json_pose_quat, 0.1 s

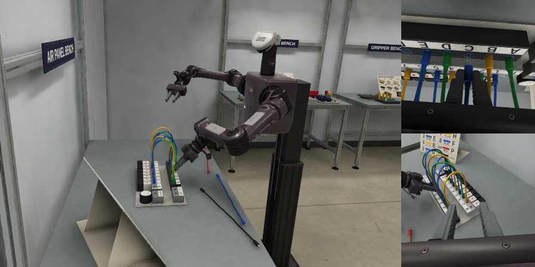R 498 -310 345, 44 76 -47, 87 -50 0, 33. L 496 64 92, 67 -1 -74, 2 100 1, 12. Base. Camera 678 1581 742, -18 -94 -30, -98 17 5
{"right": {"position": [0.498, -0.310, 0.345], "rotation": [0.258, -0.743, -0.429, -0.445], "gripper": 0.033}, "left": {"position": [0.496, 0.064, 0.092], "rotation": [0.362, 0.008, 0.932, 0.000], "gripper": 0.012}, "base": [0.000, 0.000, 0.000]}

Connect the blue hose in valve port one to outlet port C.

{"right": {"position": [0.498, -0.309, 0.346], "rotation": [0.257, -0.743, -0.430, -0.445]}, "left": {"position": [0.514, 0.062, 0.088], "rotation": [0.374, -0.002, 0.927, 0.006], "gripper": 0.000}}
